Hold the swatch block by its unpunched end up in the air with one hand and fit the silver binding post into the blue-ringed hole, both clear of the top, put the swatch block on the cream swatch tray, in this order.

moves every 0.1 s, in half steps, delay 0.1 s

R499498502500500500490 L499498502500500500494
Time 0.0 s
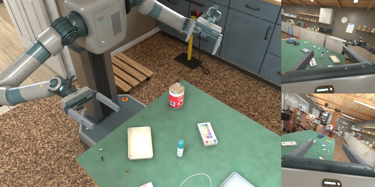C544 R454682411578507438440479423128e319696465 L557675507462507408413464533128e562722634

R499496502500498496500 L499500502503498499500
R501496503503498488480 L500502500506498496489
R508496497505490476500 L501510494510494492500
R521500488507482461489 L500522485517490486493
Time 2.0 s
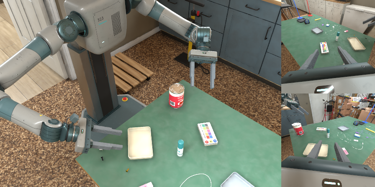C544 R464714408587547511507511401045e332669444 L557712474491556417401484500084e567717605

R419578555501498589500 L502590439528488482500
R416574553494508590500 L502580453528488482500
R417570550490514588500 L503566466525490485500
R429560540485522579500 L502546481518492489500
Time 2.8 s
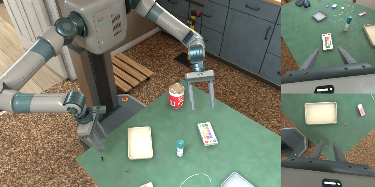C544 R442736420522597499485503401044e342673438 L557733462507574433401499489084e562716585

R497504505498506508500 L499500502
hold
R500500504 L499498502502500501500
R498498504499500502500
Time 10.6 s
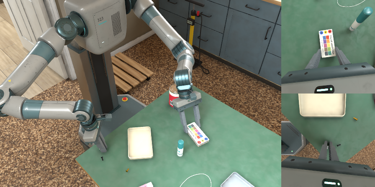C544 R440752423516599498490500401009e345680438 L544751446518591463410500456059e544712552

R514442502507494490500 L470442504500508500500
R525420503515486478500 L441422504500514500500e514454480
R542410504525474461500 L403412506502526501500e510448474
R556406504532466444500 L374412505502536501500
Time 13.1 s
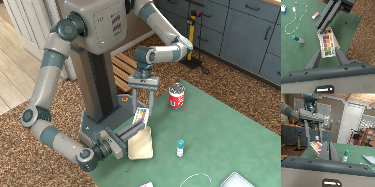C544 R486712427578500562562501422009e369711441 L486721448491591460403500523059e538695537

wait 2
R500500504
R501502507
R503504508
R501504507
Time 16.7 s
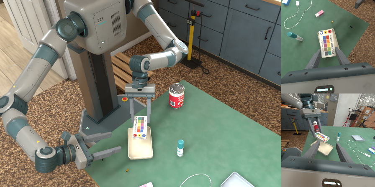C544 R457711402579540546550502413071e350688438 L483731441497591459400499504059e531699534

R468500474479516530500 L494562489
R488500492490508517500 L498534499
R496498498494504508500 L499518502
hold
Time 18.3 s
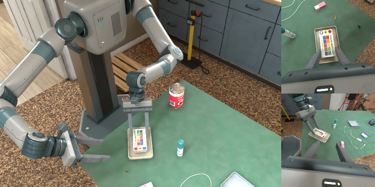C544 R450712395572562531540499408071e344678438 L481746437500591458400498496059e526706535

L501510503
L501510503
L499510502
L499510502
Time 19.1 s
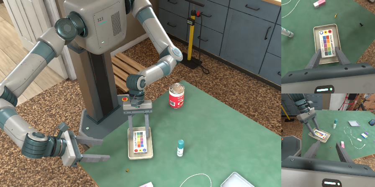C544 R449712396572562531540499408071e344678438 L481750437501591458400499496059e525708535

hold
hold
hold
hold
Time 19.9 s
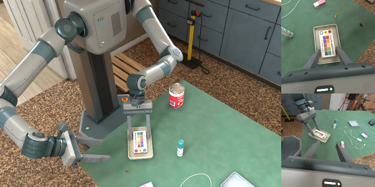C544 R449712395572562531540499408071e344678438 L481750437500591458400498496067e526708536

hold
L500490504
L500480504
L499462506
L500444509498500499523
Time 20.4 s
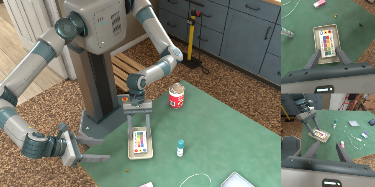C544 R450712395572562531540499408071e344678438 L481749437500591458400498496067e526708536

L499426517
L500414524
L500416529
L500426529
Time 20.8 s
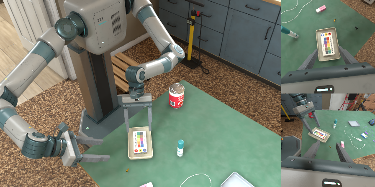C544 R450712395572562531540499408071e344678438 L481739439500590457400498496090e528703534

L500448524
L501464518e511474494
L501480512
hold
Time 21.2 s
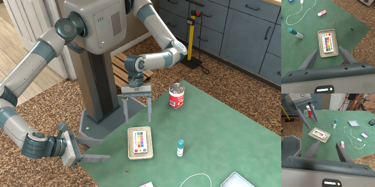C544 R449712395572562531540499408071e344678438 L481728443500590457400498496090e531698534

hold
L498498504
hold
hold
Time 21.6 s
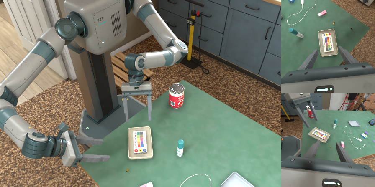C544 R450712395572562531540499408071e344678438 L481727444500590457400498496090e532697533

hold
hold
hold
hold
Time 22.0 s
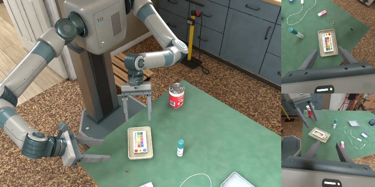C544 R450712395572562531540499408071e344678438 L481727444500590457400498496090e532697533

hold
hold
hold
hold
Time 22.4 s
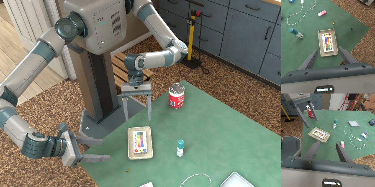C544 R450712395572562531540499408071e344678438 L481727444500590457400498496090e532697533

done
